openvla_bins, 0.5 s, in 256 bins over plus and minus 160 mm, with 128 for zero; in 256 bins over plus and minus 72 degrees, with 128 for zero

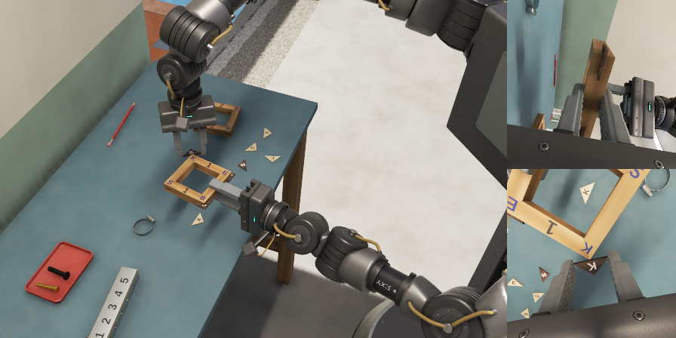R -133 -41 1243, 1 74 67, -97 17 -16, 38. L -76 42 1185, -85 -38 36, 0 -69 -72, 19. Camera 1014, 1 -69 -73

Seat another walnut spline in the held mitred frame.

128 131 128 128 127 128 67 128 128 128 128 128 128 0
